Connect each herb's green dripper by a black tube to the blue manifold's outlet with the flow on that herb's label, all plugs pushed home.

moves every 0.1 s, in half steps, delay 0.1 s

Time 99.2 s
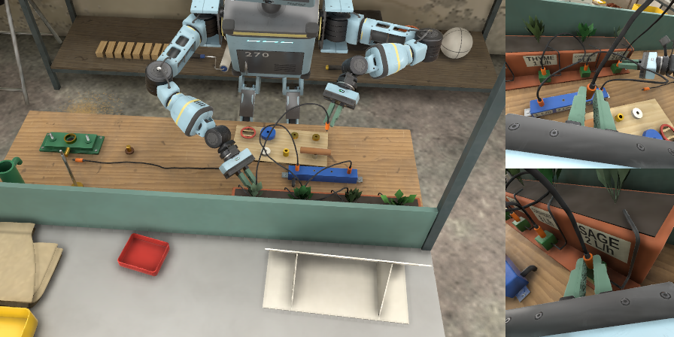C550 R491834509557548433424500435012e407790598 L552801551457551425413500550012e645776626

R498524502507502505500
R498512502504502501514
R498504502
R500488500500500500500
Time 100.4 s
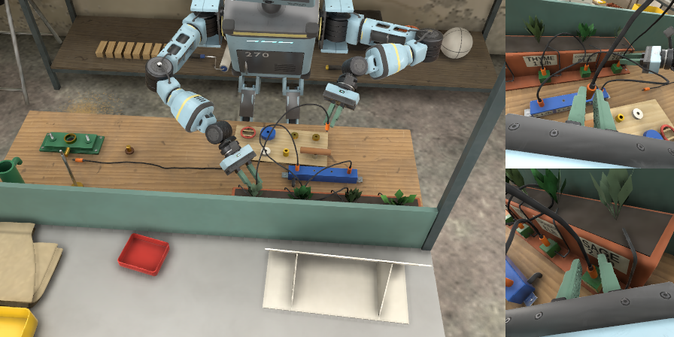C550 R492828508557548433424500435026e408785598 L552801551457551425413500550012e645776626

R500500500
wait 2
R500504500
R500508500500500500474
R500508500
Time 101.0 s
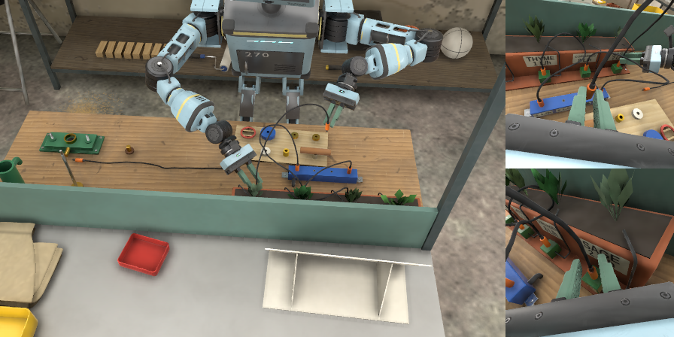C550 R492828508557549433424500435026e408784597 L552801551457551425413500550012e645776626

hold
hold
hold
hold
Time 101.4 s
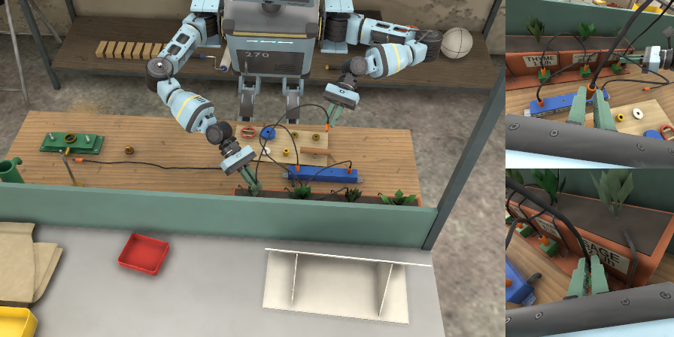C550 R492829508557548433424500435007e408785597 L552801551457551425413500550012e645776626

hold
R500508500
R500516500502500502500
R498526500505500503500
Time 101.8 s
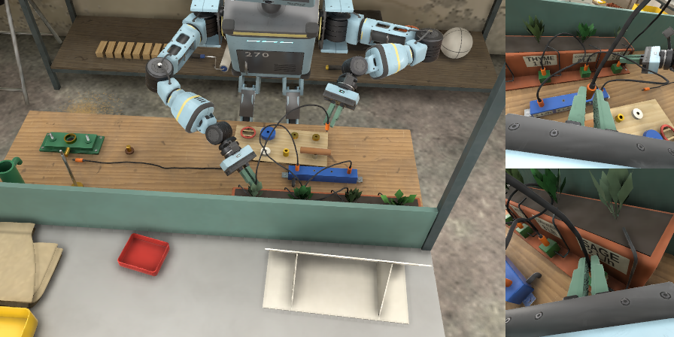C550 R492829508557548433424500435006e408785597 L552801551457551425413500550012e645776626

R498536502507500505500
R498546502509500507500
R498554502
R498558502512500508500
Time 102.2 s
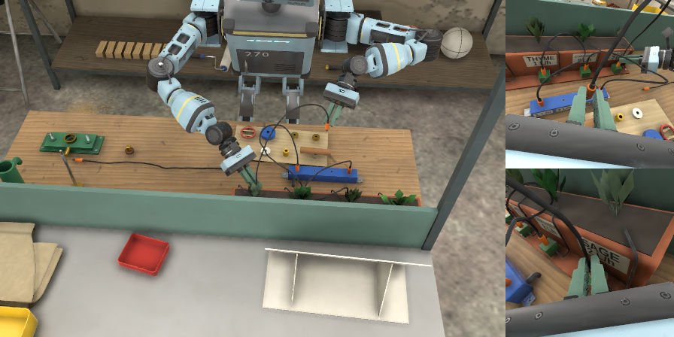C550 R493829508557548434424499435006e409785597 L552801551457551425413500550012e645776626

R496562503
hold
hold
R498546502509502507500
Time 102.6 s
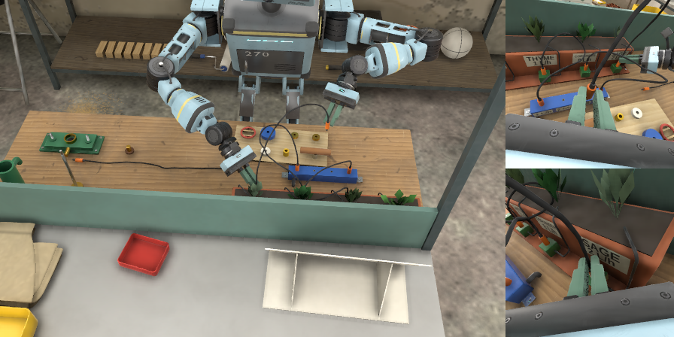C550 R493829508557548434424499434006e409785597 L552801552457551425413500550012e645776626

R498528500507502503500e502502500
R498510500504502501500e498496500
R498496500500502500500e494496503
R500492500e496498503
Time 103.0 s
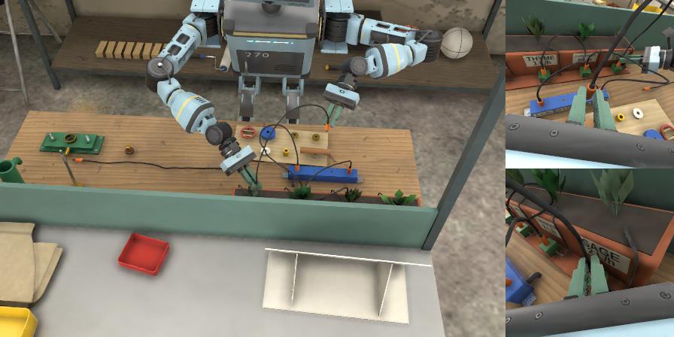C550 R493829508557548433424500435006e408785597 L552801551457551425413500550012e645776626

hold
hold
hold
R498494500498500498515
R498498500
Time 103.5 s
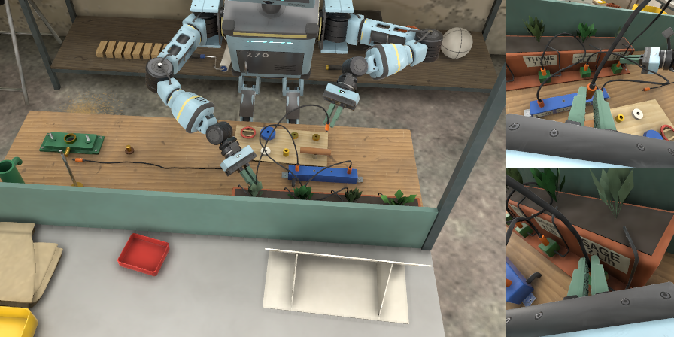C550 R493829508556549433424500435006e408785597 L552801551457551425413500550012e645776626

hold
R499506504
R490496512502500500500
R478484526
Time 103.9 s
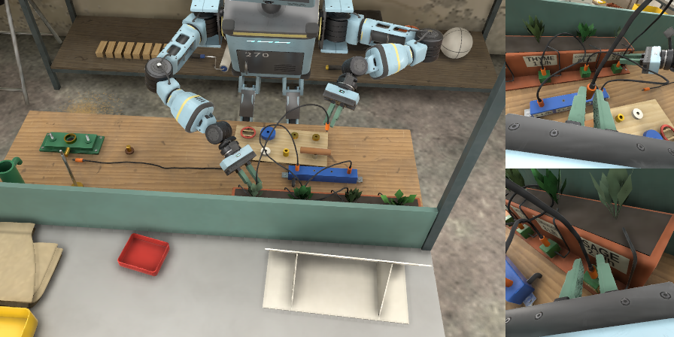C550 R492828508557548433424500435021e408786598 L552801551457551425413500550012e645776626

R464464540503500504500 L504500497
R458448550505500505500 L505502495
R458430550509498507500e453428534 L507508493
R459424547512498508500e463422533 L507516491
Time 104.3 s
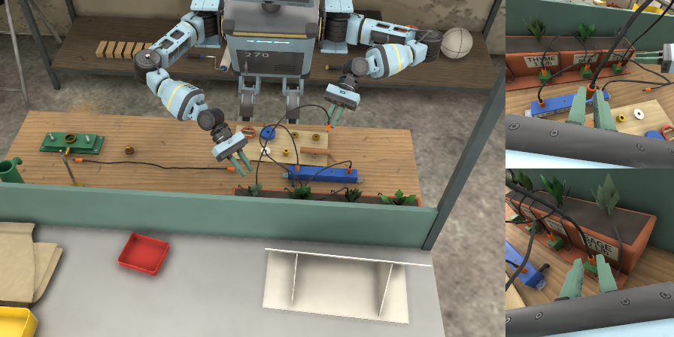C550 R484819517556551434424500435021e398781603 L553801550457551425413500550012e645776626

R452432551512500510500e460434541 L504522489498498500500
R439448559514500512500 L502526489
R428458565514500512500 L498528490
R424470567514500510500 L498532488
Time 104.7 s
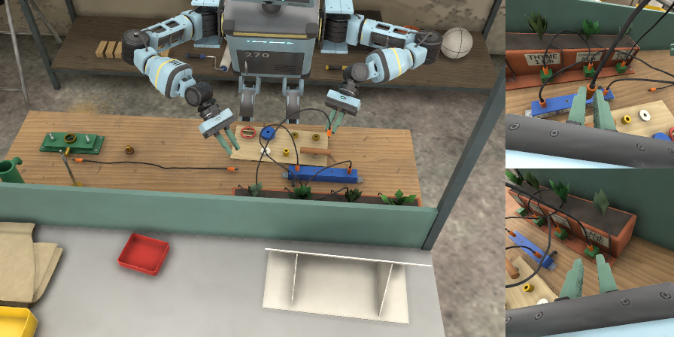C550 R472805529551560439424500435021e389767612 L554806548458550424413500549012e645778626

R424476567512498510500 L498536486
R422480568512498510500 L496536488
R420484568514500510500e455494570 L496534488e494506489
R420486568514500512500e459494572 L496532490
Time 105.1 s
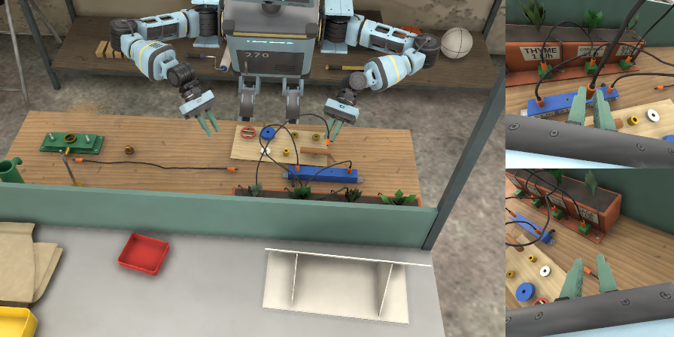C550 R456800544547569445424500435021e377764627 L553814545458550424413500549012e644780624

R418488568512500512500 L497530492
R418490568512500510500 L497528492
R422490566512500508500 L497522492
R429492561512498508500 L497518494
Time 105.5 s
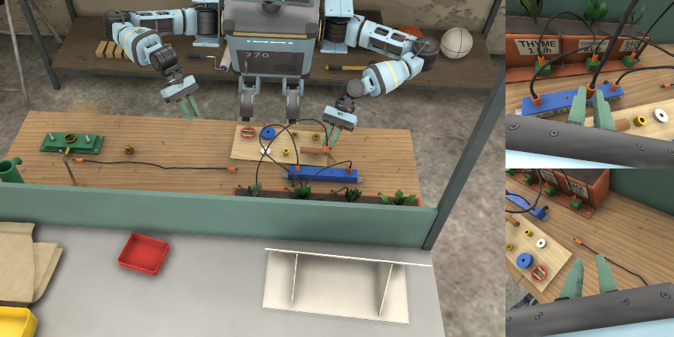C550 R438797559541577451424500435021e368765643 L552820543458550424413500549012e643782622

R443494548510498509500 L497514496
R463496531507500507500 L499508496
R482500515 L500506498
R492500503 L500502500
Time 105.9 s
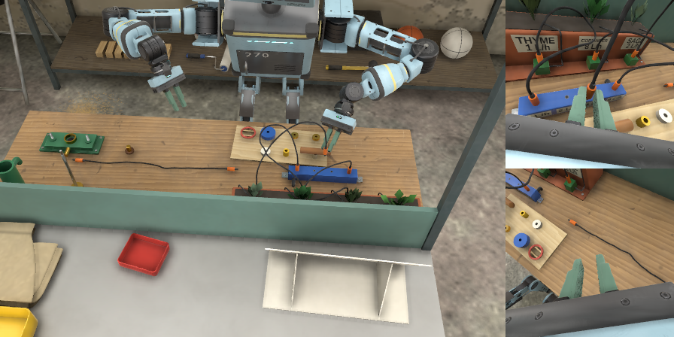C550 R428796568537582456424500435021e364769653 L552823542458550424413500549012e642784620

hold
hold
L510508486498500500500
L522518472
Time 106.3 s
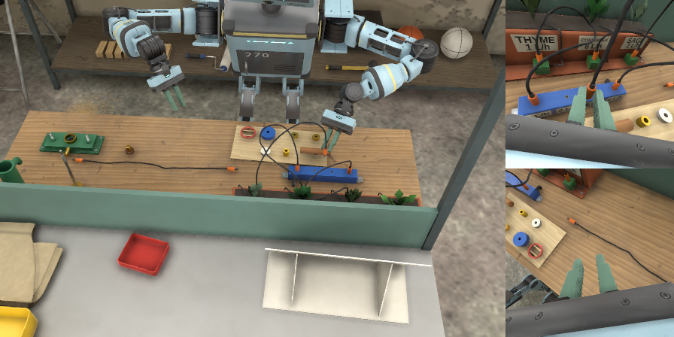C550 R427796568537582456424500435021e364769654 L552823542458550424413500549012e642784620

L528526463
L530532461
L520534472e497506496
L508532488e497502494
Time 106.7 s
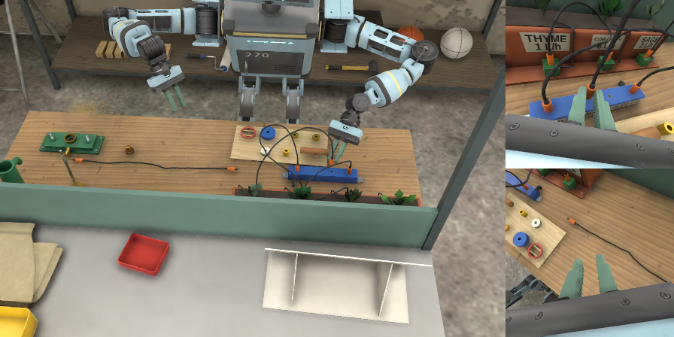C550 R427796568537582456424500435021e364769654 L558829534458549424413500549012e642786621

L500526498e497504494
L500522500502500500500e497508496
L500518500
L500522502502500500500
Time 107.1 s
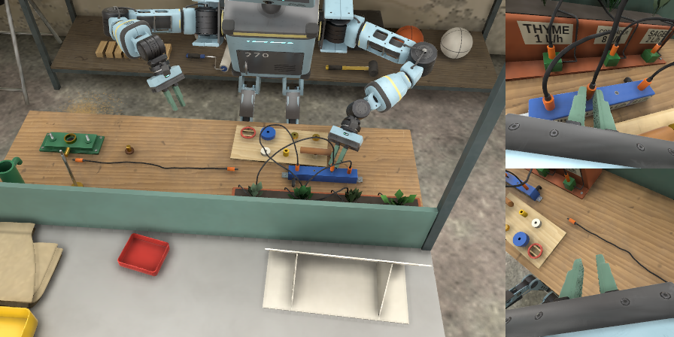C550 R427796568537582456424500435021e364769654 L558834533457549424413500549012e642787620

hold
hold
L502514500
hold
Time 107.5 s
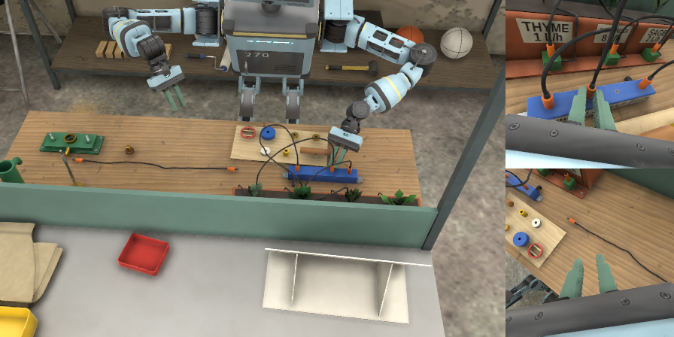C550 R427796568537582456424500435021e364769654 L558835534457549424413500549012e642788620

L502514500
L502516500
L502522500506500497500
L502530502508500497500
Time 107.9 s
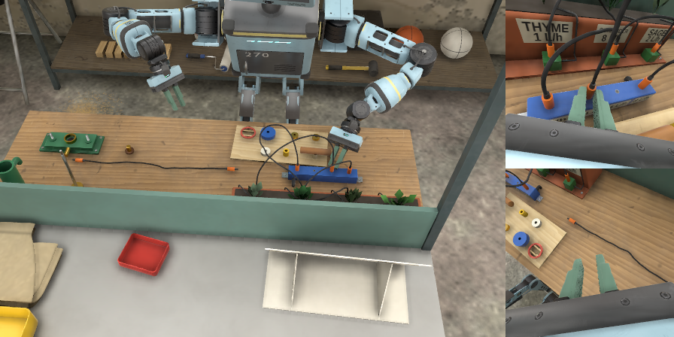C550 R427796568537582456424500435021e364769654 L558835534457548424413500549012e642788620

L502536502510498496500
R502502498 L502542502
L502542502
L502542502512500496500
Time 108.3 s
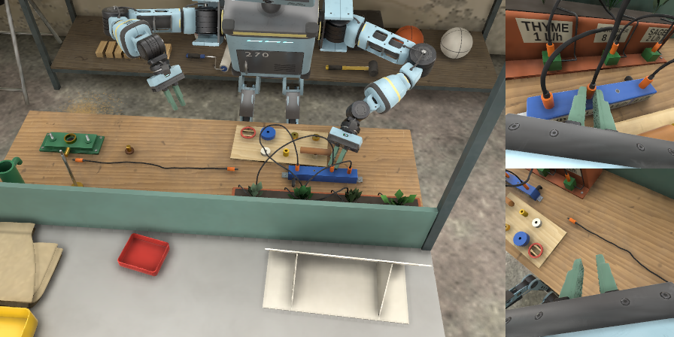C550 R427796569537582456424500435021e364769654 L558835534457548423413501549012e641788620

hold
hold
L502526502510498496500
L502512502508498499514
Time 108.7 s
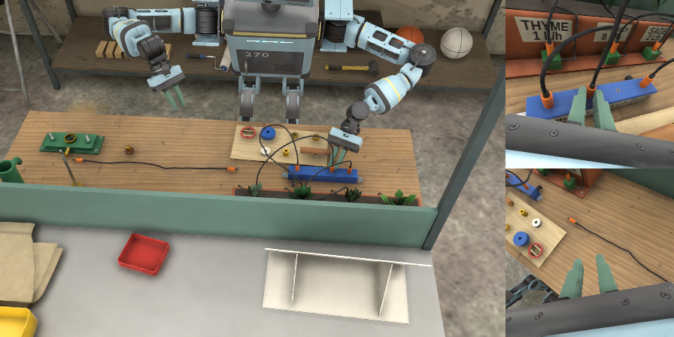C550 R427796569537582456424500435021e364769654 L558836534457548424413501550012e641789620

L502502502506500499500
L502496500502500500500
L500490500
L498494500
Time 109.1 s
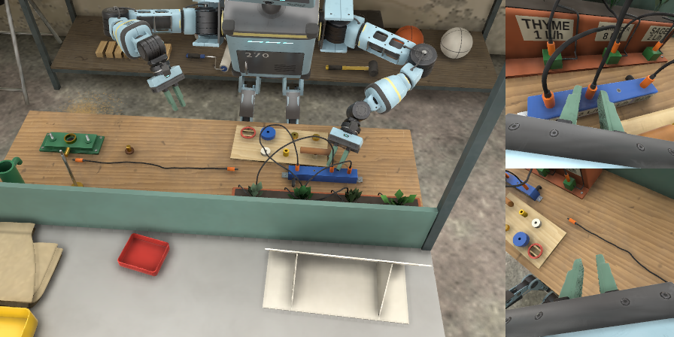C550 R427796568537582456424500435021e364769654 L558836533457549424413500549026e642788620

L497488496
L496478490
L496472488
L494474491
